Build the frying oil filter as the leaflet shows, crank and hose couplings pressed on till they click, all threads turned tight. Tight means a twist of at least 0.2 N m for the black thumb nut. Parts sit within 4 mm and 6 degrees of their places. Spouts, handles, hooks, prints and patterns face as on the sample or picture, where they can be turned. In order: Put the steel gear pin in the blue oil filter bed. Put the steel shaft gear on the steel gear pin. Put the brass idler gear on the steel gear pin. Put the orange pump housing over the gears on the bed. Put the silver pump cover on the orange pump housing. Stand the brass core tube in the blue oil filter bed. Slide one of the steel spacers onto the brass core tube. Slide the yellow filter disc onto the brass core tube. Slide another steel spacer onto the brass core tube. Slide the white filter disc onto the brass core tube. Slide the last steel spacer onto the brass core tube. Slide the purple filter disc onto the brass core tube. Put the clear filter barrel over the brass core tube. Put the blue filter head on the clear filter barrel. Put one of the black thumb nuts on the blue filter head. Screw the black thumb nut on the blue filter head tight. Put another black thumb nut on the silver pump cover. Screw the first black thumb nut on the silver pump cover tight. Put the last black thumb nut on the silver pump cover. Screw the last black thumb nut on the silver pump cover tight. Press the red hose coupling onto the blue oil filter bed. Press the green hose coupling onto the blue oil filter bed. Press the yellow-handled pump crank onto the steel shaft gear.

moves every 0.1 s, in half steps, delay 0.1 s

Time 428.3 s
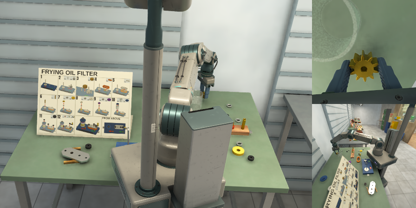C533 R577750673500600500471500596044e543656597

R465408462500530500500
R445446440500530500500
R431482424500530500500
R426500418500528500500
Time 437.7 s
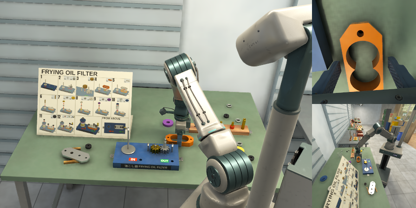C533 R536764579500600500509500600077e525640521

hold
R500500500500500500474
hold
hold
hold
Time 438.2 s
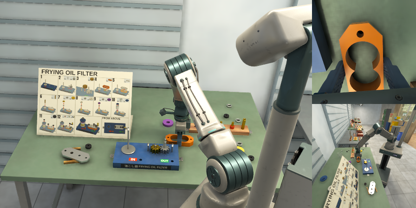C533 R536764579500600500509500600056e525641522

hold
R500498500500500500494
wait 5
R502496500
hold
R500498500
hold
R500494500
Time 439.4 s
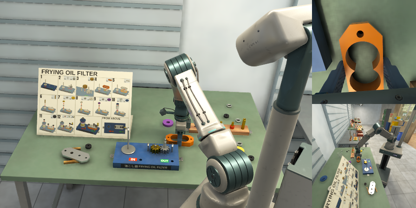C533 R536764579500600500509500600056e525641522

R498468498
R495440495500498500500
R484414482
R468400466500498500500
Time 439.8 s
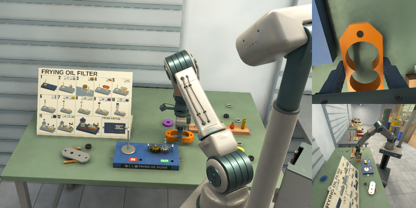C533 R534753578500600500508500600056e524633516

R452404447500496500500
R438416433500496500500
R433426427
R435434427500498500500
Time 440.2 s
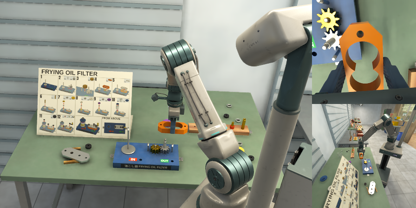C533 R524736566500600500506500600056e520621503

R442466436498496500500
R454504449
R472534471
R491544489500498500500
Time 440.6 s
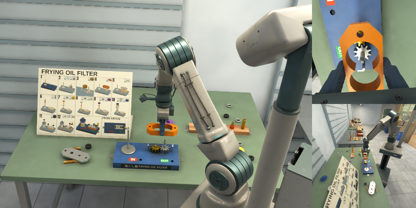C533 R512732554500600500504500600056e517613490

R500530496
hold
hold
hold
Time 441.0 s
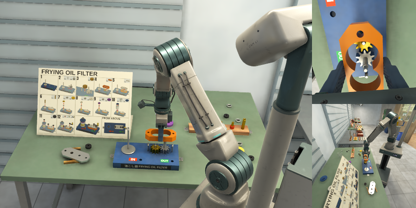C533 R512737553500600500503500600056e515615492

R500498502
hold
hold
R500502500
R502508502
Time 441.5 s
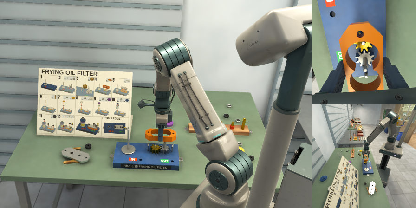C533 R512737553500600500503500600056e515615492

R502516502
R500526500
R500532498
R500532498
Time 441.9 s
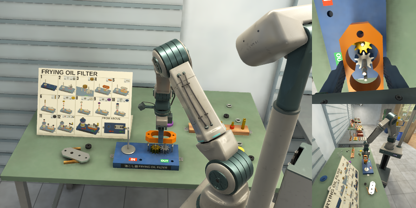C533 R512741553500600500503500600056e514617494

R500528500
R500518500
R500506500
hold
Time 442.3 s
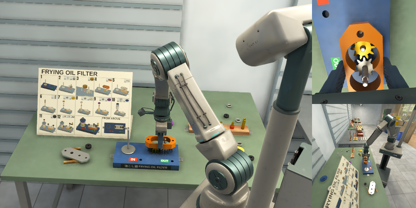C533 R512747553500600500503500600056e513621498

hold
R500510500
R500524500
R500530500
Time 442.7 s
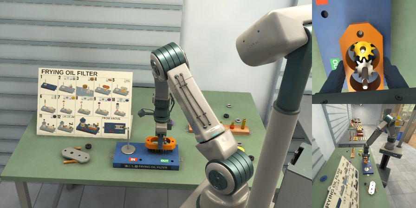C533 R512750553500600500503500600056e513622499

R500530500
R500528500
R500526500
R500514500
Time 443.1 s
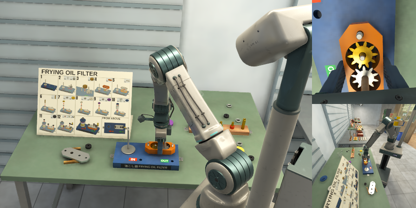C533 R512756553500600500503500600056e512626502

R500504500500500500510
R500502500500500500509
hold
hold
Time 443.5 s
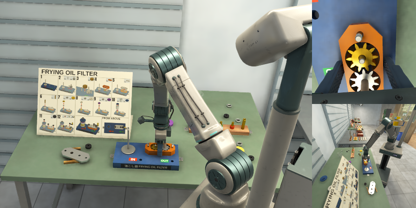C533 R512757553500600500503500600065e512627503

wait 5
R500502500
hold
hold
hold
R500468500500496500500
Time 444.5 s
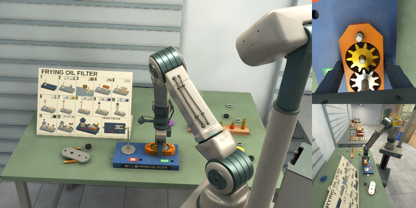C533 R512758553500600500503500600065e512627503

R496438502500486498500
R477422507500462496500
R452426516500436496510
R426444525501424494500
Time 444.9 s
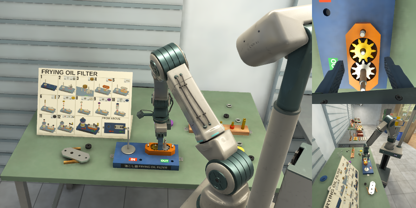C533 R508744554501600500482500598071e512620496

R411466531501422494500
R401486532502422496500
R397498532504422496500
R396502526506422497500
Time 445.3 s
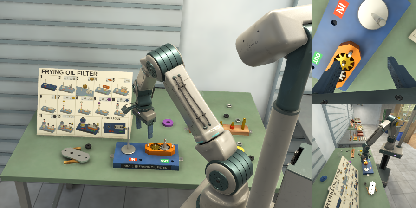C533 R491738560504600503436501577075e509622495

R393502519506422497500
R394502508506422499500
R393504498504422500500
R392502489504422500500
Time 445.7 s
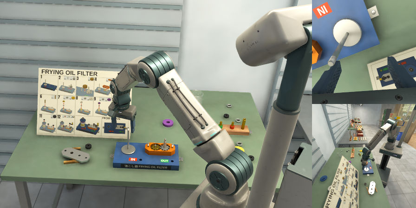C533 R465738564502599510402500520075e502631497

R393504478506422501500
R395504466506422503500
R399504460504422504500
R400514457504422504500
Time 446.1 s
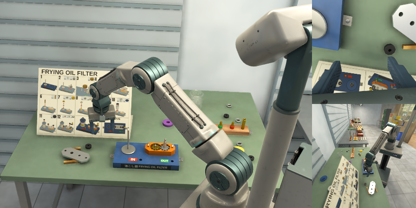C533 R445739559496599514405500468075e498634497

R407528459504422504500
R419548463505424505500
R438564471503430506500
R466566484500450504500
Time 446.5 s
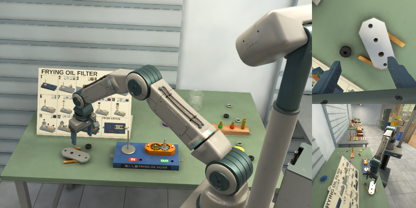C533 R423747550484598511444500417075e493646501

R489556493500472504500
R500532498500488502500
hold
hold
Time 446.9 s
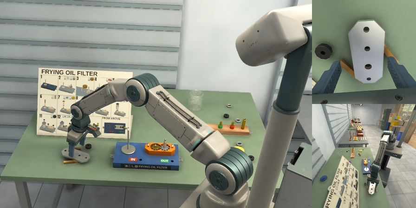C533 R420756548481598508462500408075e493651503

hold
R495520495500504500500
R491538491500506500500
R491530493
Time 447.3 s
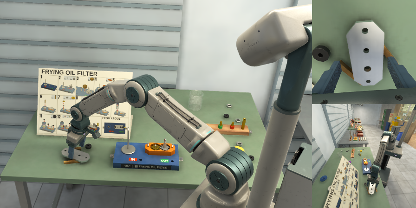C533 R420759547481598508460500408075e492652503

hold
hold
R500500500500502500473
hold
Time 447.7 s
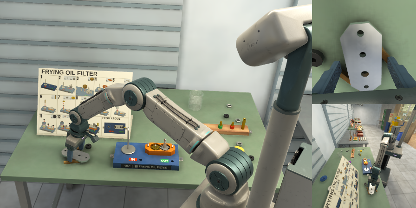C533 R419762547481598508459500409072e491655503

hold
hold
hold
R502500500500500500491
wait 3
R504474500500514500500
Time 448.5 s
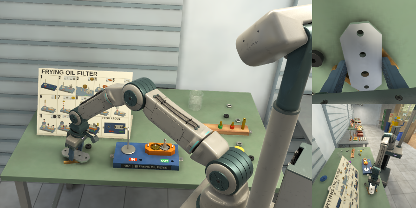C533 R419762547481598509458500409056e491655503

R513446494500532500500
R538428477502550500500
R562428461502564500500
R579438448500572500500
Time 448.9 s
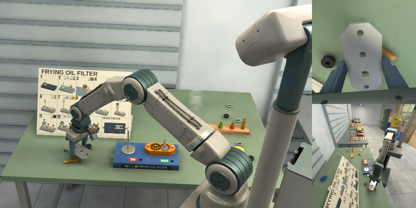C533 R424751544484598514434500424056e491644497

R590452441500574500500
R596464440500574498500
R600470440500574498500
R605474447500574500500
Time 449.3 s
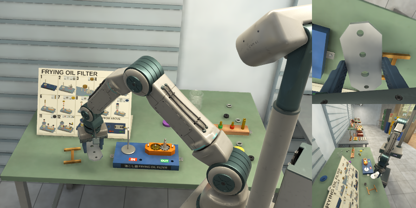C533 R447740529495598520403500477056e495622475

R608474459500574500500
R612472479500574498500
R614472497500574498500
R611472519500574500500e530474495
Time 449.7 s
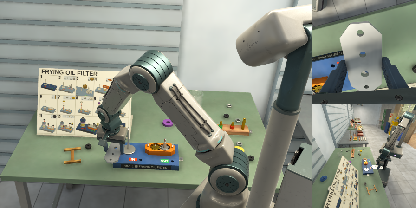C533 R471735524506598519405500532056e500612464

R607472540500574500500
R600474559500574498500
R591478568500574498500
R587484572500572500500
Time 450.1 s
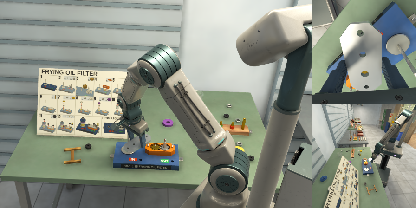C533 R492729535516598512437500578056e504611469

R585494575500572500500
R579512571502570500500
R568530563502566500500
R545540539502552500500
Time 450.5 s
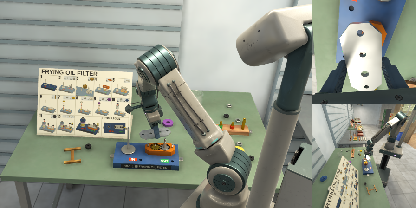C533 R510732551520598503486500599056e502618482

R522542518500536500500
R506526503500518500500
R500508500
hold
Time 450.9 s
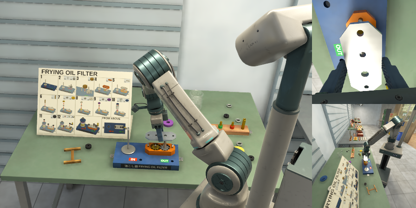C533 R512738553520598499503500600056e500623487

hold
hold
hold
R500512500
R500526500
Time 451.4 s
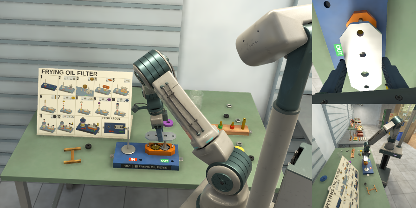C533 R512738553520598500503500600056e500624487

R500532500
R500532500
R502532498
R500528500
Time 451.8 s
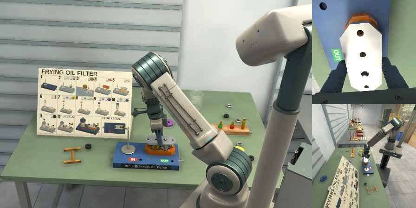C533 R512745553520598499503500600056e498628490

R500516500
hold
hold
R500512500
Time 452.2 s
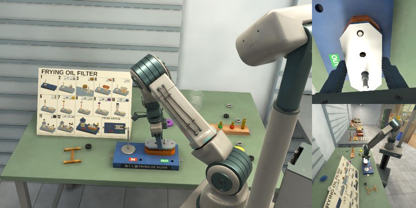C533 R512749553520598499503500600056e498629491

R500526500
R500520500
R500506500500500500510
R500502500500500500509
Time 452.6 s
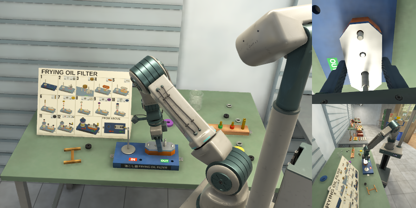C533 R512752553520598499503500600056e497631493

hold
hold
hold
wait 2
R500472500
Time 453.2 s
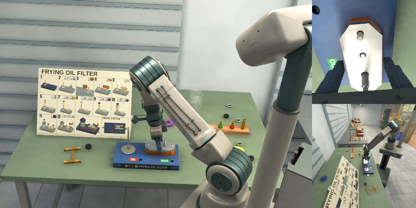C533 R512752553520598499503500600065e497631493

R504442502
R525424511500500502500
R553426526500500504471
R581448541501502506500
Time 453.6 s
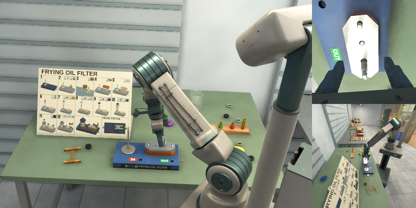C533 R514742554519598499503500600065e501625490

R598474549499502506500
R605494552499500506500
R607504554
R607508552500500504500
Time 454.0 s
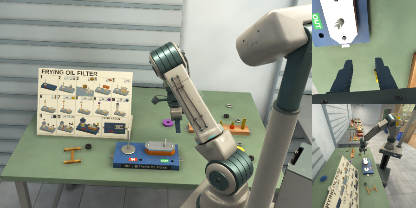C533 R538735565514599499503500600036e517621501

R607512552501500506500
R607512552501500506500
R607512552501500506500
R605512552501500506500
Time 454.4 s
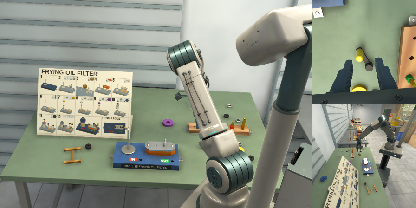C533 R558737575511599499503500600036e528624511

R607512552501500506500
R607510552501500506500
R607510552501500506500
R605512552501500506500
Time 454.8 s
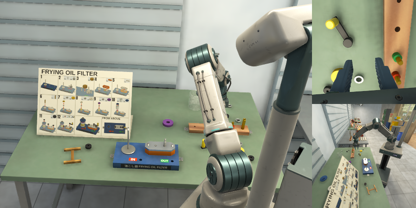C533 R585739588506600499503501600036e549635525

R605512552
R603512550502500504500
R596512547503500506500
R577508537500500504500
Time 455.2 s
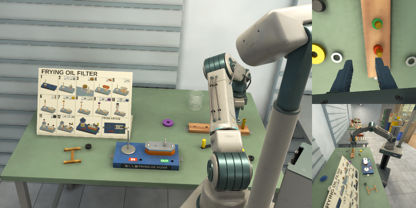C533 R605742598503600500503500600036e563645531

R553506526500500502500
R524502513
R506500503
hold
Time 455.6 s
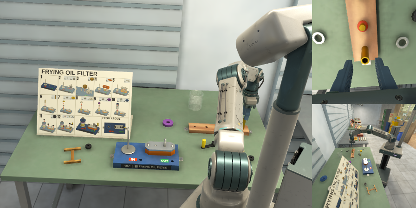C533 R618743604500600500503500600036e575655534

hold
R500520502
R502538502
R502544502
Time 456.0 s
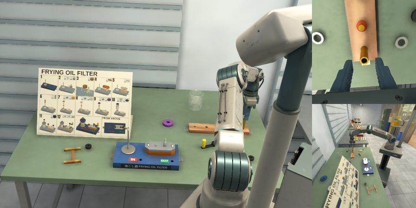C533 R617746604500600500503500600036e575657534

R500534500
R500518498
R500504500
hold
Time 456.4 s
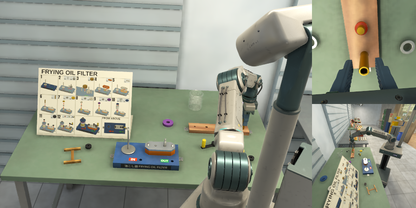C533 R618752605500600500503500600036e576660535

R500500500500498502474
hold
R500500500500500500500
hold
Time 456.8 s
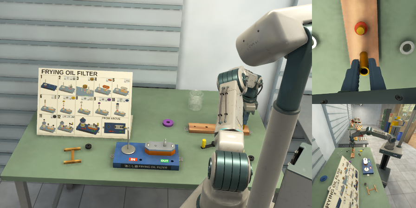C533 R618752605499600500502500600014e576660535

hold
R500500500500500500495
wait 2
R498468498
R492436497
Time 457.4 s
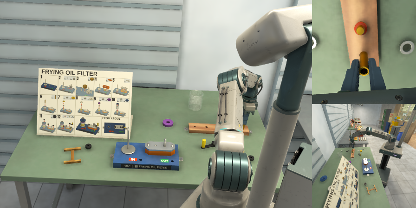C533 R617750605500600500503500600014e576658535

R464416486
R430416474
R403424467
R391440461
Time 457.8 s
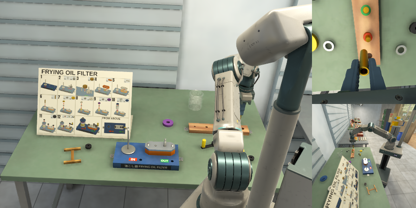C533 R604732600500600500503500600014e564641529

R386454457
R384462457
R382468457
R380470456
